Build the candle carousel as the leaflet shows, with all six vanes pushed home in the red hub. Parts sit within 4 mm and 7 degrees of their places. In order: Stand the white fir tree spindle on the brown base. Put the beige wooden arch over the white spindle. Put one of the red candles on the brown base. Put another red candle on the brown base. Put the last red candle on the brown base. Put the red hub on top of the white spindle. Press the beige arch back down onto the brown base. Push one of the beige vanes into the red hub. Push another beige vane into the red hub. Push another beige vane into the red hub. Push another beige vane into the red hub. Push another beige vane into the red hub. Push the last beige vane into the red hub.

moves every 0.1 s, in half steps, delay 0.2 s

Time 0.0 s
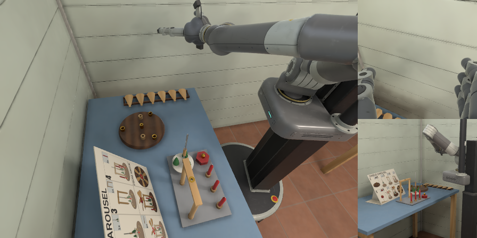C549 R508583456451522584585493552152t500408676i530590678m500590678r470590678e593530322

hold
Ri500503499r500503499
Ri500513494r500513494
Ri500520490r500520490
Ri500528483r500528483
Ri500521485r500521485
Ri500511491r500511491
Ri500505496r500505496
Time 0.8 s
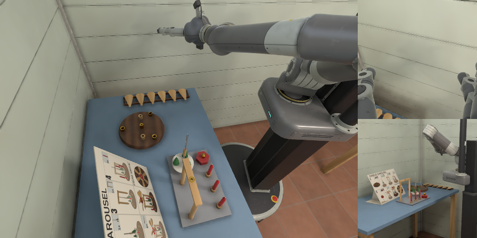C549 R508583456451522584585493552152t500407676i530616665m500590678r470616665e593530322

hold
hold
Ri500505496r500505496
R501504502497502503500
R504508505494504505500
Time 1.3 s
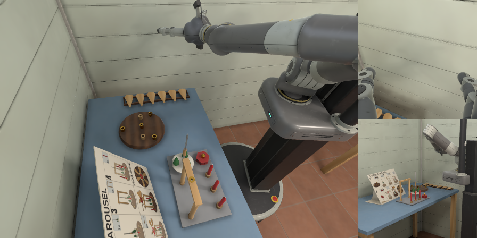C549 R508583456451522584585493552152t500407676i530622660m500590678r470622660e593530322

R505514509491504508500
R507520512488506510500
R510526515483510514500
R511530517480514517500e482496512
R512534518477516519500e480494517
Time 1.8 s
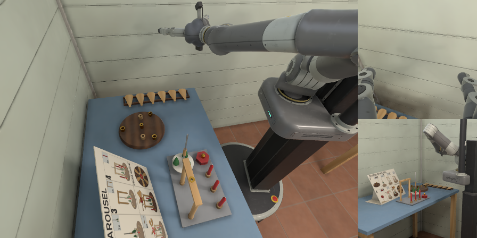C549 R509587458453526584588504548152t500407676i530625657m500590678r470625657e592528325

R515540518472518523500e481486524
R518546519469520525500e480482529
R521548519466522528500e480482532
R520552517464526532500e480480535
R521554516463530533500e478478539
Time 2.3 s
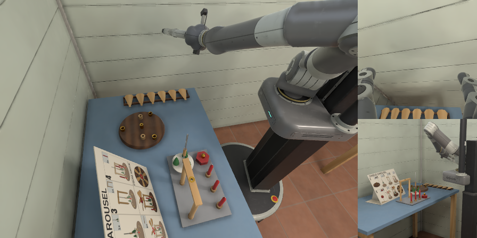C549 R514598463461537584590533527152t500407676i530625657m500590678r470625657e587525330

R520556515460532536500e479478543
R522558511458536540500
R522558508458540543500
R518556503456542544500
R515554503454546545500e485478551
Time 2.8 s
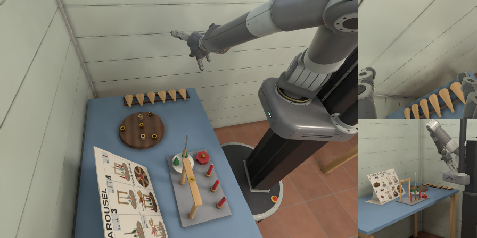C549 R520614467469555578572566482152t500407676i530625657m500590678r470625657e581519342

R512552498454550548500e485482548
R508548494454552551500e492474559
R506542492452554552500e501468567
R502536490451556554500e505470569
R493528488452560552500e508472566
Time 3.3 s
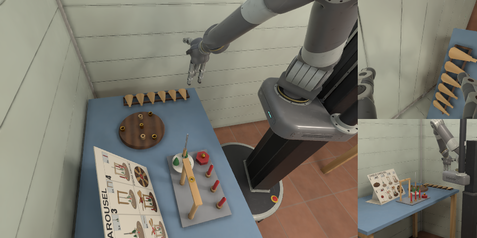C549 R522628465472572564516569430152t500407676i530625657m500590678r470625657e578512357

R487522485448566559500e516468575
R483518486441574564500e522466580
R480510485445572559500e526472572
R478504482450566552500e525476562
R478502479451564548500e523480553
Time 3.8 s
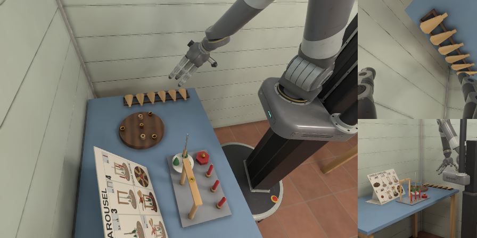C549 R519634462465581547443521421152t500407676i530625657m500590678r470625657e580505373

R478500479452562545500e520484546
R475500476452562542500e518488540
R474502472452560540500e514490535
R474502472452558537500e511494532
R473502470451556535500
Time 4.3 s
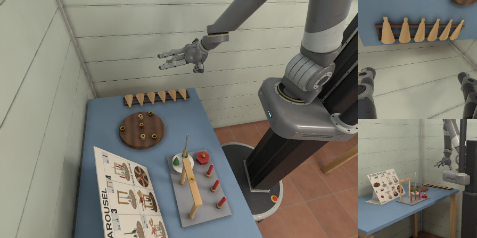C549 R512634455454581535412461474152t500407676i530625657m500590678r470625657e586500386

R470500467453554534500
R470498467453550531500
R472496469456546529500
R474492475458546527500
R476490474458544527500e512496527
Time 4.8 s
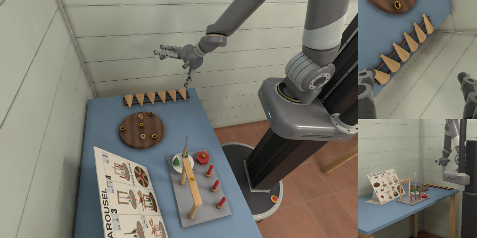C549 R504634447444579526433438542152t500407676i530625657m500590678r470625657e588499393

R475486476459542526500
R476484481462538523500
R479484481463536521500
R480484483465534521500e511498520
R481484487467532520500
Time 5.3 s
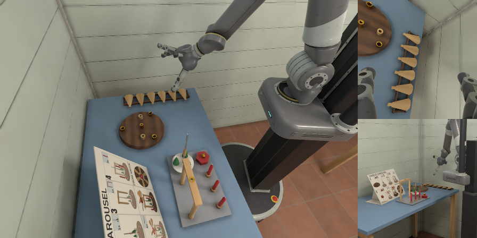C549 R497630440436573522474452584152t500407676i530625657m500590678r470625657e590499398

R484484490468530518500
R484484490472526516500
R488486492475524513500
R491486495477522513500e509498511
R489486493480518511500e507498512
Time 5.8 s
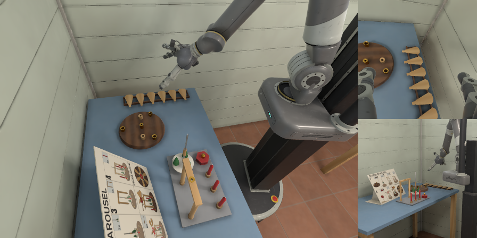C549 R492626437430568521507478597152t500407676i530625657m500590678r470625657e593498401

R492488496484516508500e505498506
R493492495486514509500e504500505
R495494497488510507500
R497494500491506505500
R499496498495504504500
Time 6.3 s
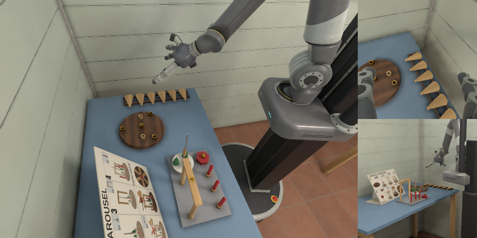C549 R489623436427565521525496597152t500407676i530625657m500590678r470625657e594497403

hold
hold
hold
R500498500
R500488500e500488500
R500476500e497476500
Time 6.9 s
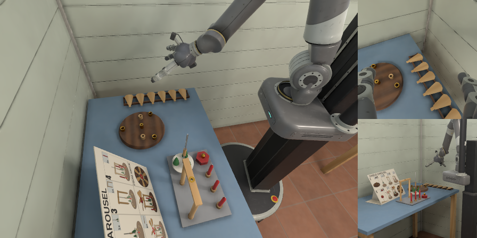C549 R489622436426564521527500596152t500407676i530625657m500590678r470625657e595497403

R500466500e497466500
R500458500e502460499
R500448500e509456498
R500450500e507456499
R500456500e502458499
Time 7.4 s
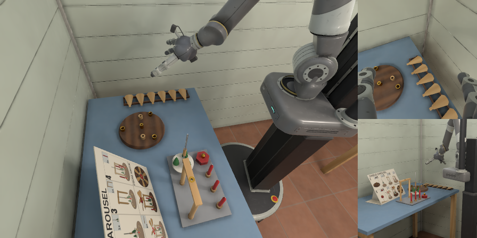C549 R489613436426564521527500596152t500407676i530625657m500590678r470625657e595490403

R498460501e498460501
R500460500e500460500
R500460500e500460500
R500462500e498460501
R500462500e498460501
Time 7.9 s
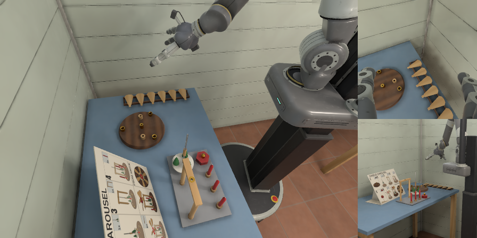C549 R489601436426564521527500596152t500407676i530625657m500590678r470625657e596479403

R500460500e500460500
R500458500e502460499
R500460500e500460500
R500460500e500460500
R501460502e500460500
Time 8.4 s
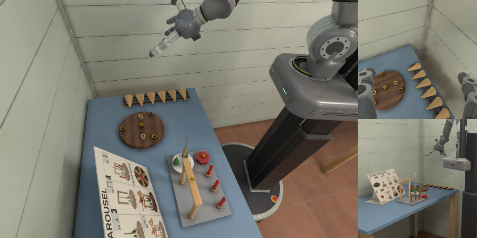C549 R489590436426564521527500596152t500407676i530625657m500590678r470625657e596468403

R501460502e500460500
R500462500e498460501
R500466500e494462502
R500474500e487464503
R500486500e491478502
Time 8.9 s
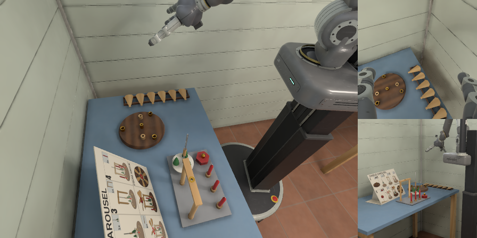C549 R489579436426564521527500596152t500407676i530625657m500590678r470625657e596457403

hold
hold
hold
hold
hold
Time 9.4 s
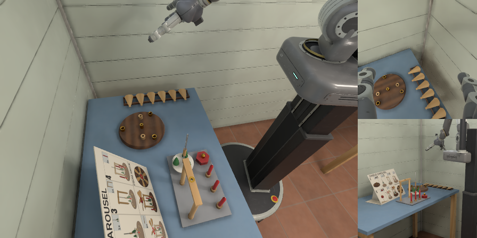C549 R489577436426564521527500596152t500407676i530625657m500590678r470625657e595452403

R489498486t500508500m500492500
R476496471t500512500m500488500
R466496453t500511500m500489500
R461496437t500509499m500490499
R462498425t500507499m500489499
R465498417t500507500m500489500
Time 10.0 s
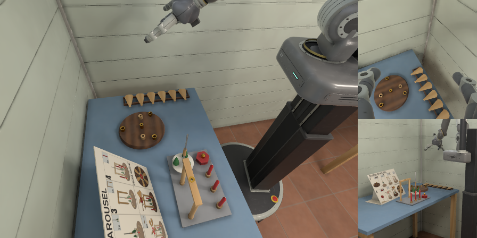C549 R484576430426564521527500596137t500418677i530625657m500579679r470625657e593452401

R474500412t500507500m500488500
R483502410t500507500m500487500
R493506410t500508500m500488500
R501508411t500508499m500488500
R511512413t500508499m500488500
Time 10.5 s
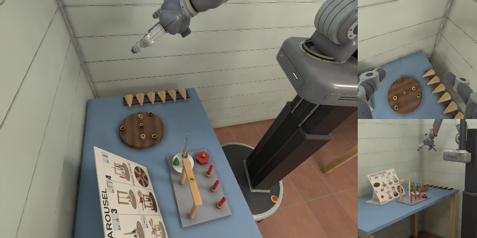C549 R476576407426564521527500596109t500428676i530625657m500561678r470625657e588454389

R521516413t500509500m500488500
R531520418t500509500m500488500
R539524421t500510500m500488500
R545526426t500510500m500488500
R550530432t500510500m500489500
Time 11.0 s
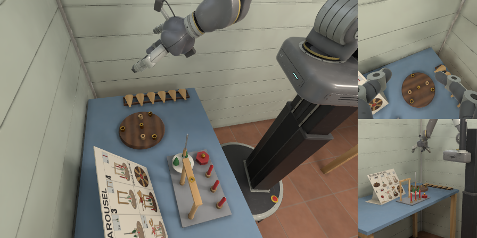C549 R480580383426564521528500596080t500440676i530625657m500543678r470625657e588455379

R554534437t500512500m500495500
R558536442503500500500t500512500m500496500
R562538446506500501500t500512500
R564542452507498499500t500512500
R567544455507498499500t500501500m500498500
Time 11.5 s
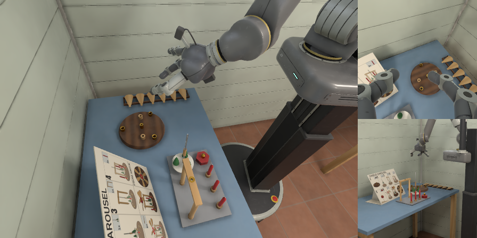C549 R494589365426564522527499596051t500455676i530625657m500530678r470625657e587457369

R567548462510500500500t500505498i500497502m500490497r500497502
R567552465510500500500t500504500i500500499m500501500r500500499
R567554468510500500500i500501499m500503501r500501499
R566558474510500500500t500504501
R563560479510502500500t500502499i500500501m500496499r500500501
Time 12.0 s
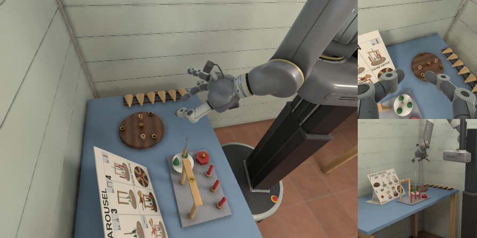C549 R513601353426562526527491596035t500465675i530622658m500523677r470622658e585464354

R560566482509500498500t500502500i500500501m500501500r500500501
R556570483509498498500m500501500
R548574489506496498500
R538578492502494499500
R522576498496486498500i500501499r500501499
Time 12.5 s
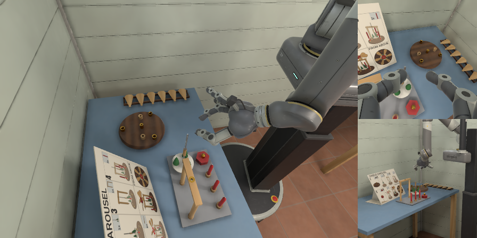C549 R530618347426560531526483595035t500469676i530625657m500527678r470625657e583479334

R506568501492480496500
R495554504486476496500
R488542505482476497500i500502498r500502498
R483536504482474497500
R477534503483476498500
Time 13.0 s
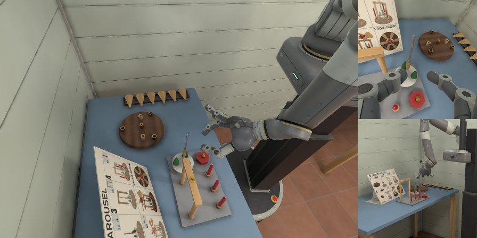C549 R534638346424562518513487598036t500469676i530623659m500528678r470623659e578497321

R474534503487482497500
R470530501490488498500i500503497r500503497
R479518499
R489508499
R496502501
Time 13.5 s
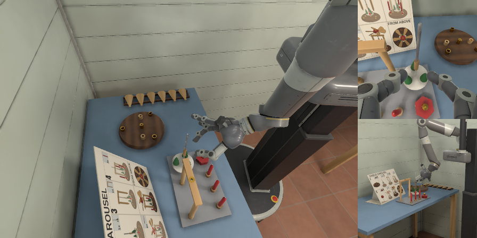C549 R528648346424564496495500600036t500469676i530623659m500528678r470623659e566509324

hold
hold
hold
R489508499
R477518498t500504500i500502498m500496500r500502498
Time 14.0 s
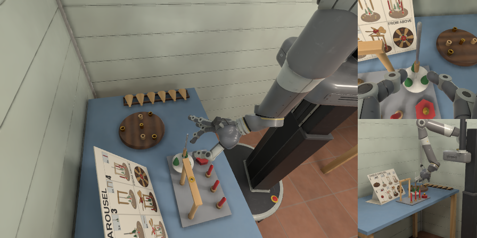C549 R526649346424564495494500600036t500469676i530622659m500528678r470622659e564510324

R469524497501500502500t500505500m500495500
R467526498t500505500
R473522499t500501500m500499500r500503497
R479518499t500505499i500502498m500492498r500502498
R489510499t500502500i500503497m500498500r500504497
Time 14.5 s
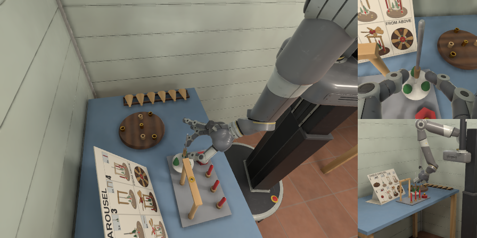C549 R520654345423564496494500600028t500473676i530621660m500524678r470621660e561514325

R497502500t500505499i500502498m500494498r500503497
Rt500499500i500504496m500502501r500504497
Rt500503500m500498501
Rt500503500m500498501
Rt500504501m500496501
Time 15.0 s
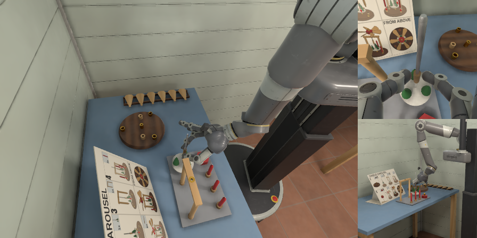C549 R517656345423564496494500600019t500477675i530620661m500519677r470624658e560516326

Rt500504500m500495500
Rt500504500m500495500
Rt500505500m500494500
Rt500501500m500498499
Rt500508496i500503498m500486493r500499501
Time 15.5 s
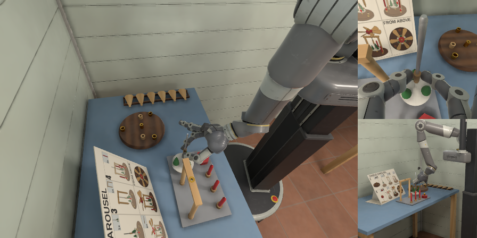C549 R517656345423564496494500600011t500481676i530620661m500515678r470624658e560516326

Rt500517492i500499501m500473485r500495504
Rt500523489i500495504m500465480r500492507
Ri500491507r500492507
Ri500491506r500492506
Ri500492505r500492506
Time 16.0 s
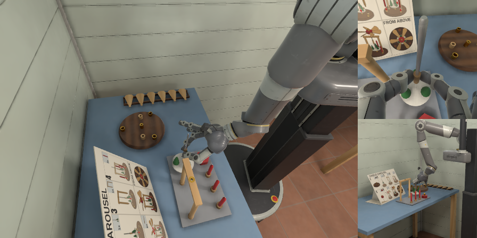C549 R517656345423564496494500600006t500483675i530618663m500512677r470618663e560516326

Rt500517493i500492505m500473487r500494504
Rt500511495i500492505m500481492r500497502
R500496500t500509497i500492505m500485494
R500482500i500493504r500498501
R501464502r500499500
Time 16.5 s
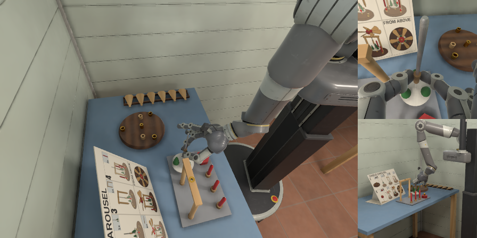C549 R517656345423564496494500600007t500483675i530604672m500513677r470607671e560516326

R500452503
R495446507t500511495i500498501m500483492r500497501
R478444523t500514494m500479490r500495503
R459442542t500516493i500499500m500476488r500494503e495438548
R445450556t500518492m500472486r500495502e486446556
